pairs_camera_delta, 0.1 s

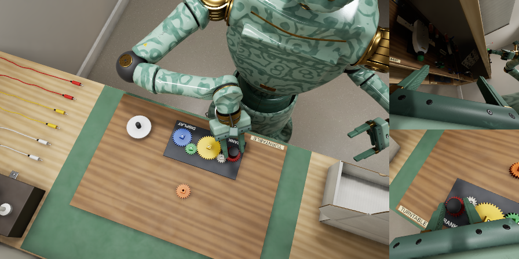R 119 65 925, 17 80 58, -95 30 -13, 42. L 579 62 1088, -88 48 7, -44 -74 -51, 110. Base. Camera 1739, 1 -36 -93

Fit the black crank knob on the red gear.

R: position x=+0 y=-1 z=-3 | L: position x=+0 y=+0 z=+0 | base forward=+0 left=+0 turn_left=+0.0
